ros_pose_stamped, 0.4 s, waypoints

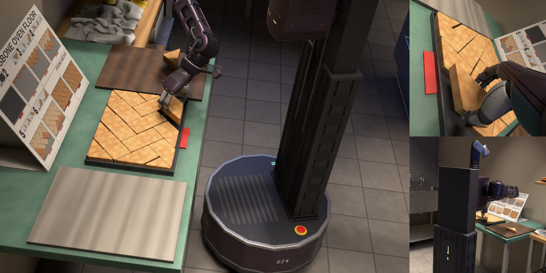R 441 151 867, 5 -9 -99, 88 47 0, 49, tips 12 8 105, 20 70 105, 5 70 105, -9 36 47, -18 35 42. Base. Camera 681 1431 1876, -20 -73 -65, -98 19 8
pose: {position: {x: 0.4409, y: 0.1509, z: 0.8671}, orientation: {x: 0.515, y: 0.855, z: -0.026, w: 0.046}}
gripper: {position: 0.0494}
thumb: {thumb_x: 0.0119, thumb_y: 0.0083, thumb_z: 0.1046}
index: {index_x: 0.0202, index_y: 0.0701, index_z: 0.1053}
middle: {middle_x: 0.0053, middle_y: 0.0704, middle_z: 0.1051}
ring: {ring_x: -0.0087, ring_y: 0.0362, ring_z: 0.0466}
little: {little_x: -0.0185, little_y: 0.0348, little_z: 0.0424}
base: {forward: 0.0000, left: 0.0000, turn_left: 0.000}

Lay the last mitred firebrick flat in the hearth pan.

pose: {position: {x: 0.4402, y: 0.1529, z: 0.8588}, orientation: {x: 0.515, y: 0.856, z: -0.023, w: 0.036}}
gripper: {position: 0.0344}
thumb: {thumb_x: 0.0136, thumb_y: 0.0266, thumb_z: 0.1026}
index: {index_x: 0.0187, index_y: 0.0592, index_z: 0.1043}
middle: {middle_x: 0.0046, middle_y: 0.0615, middle_z: 0.1038}
ring: {ring_x: -0.0089, ring_y: 0.0356, ring_z: 0.0472}
little: {little_x: -0.0182, little_y: 0.0348, little_z: 0.0423}
base: {forward: 0.0000, left: -0.0001, turn_left: 0.000}
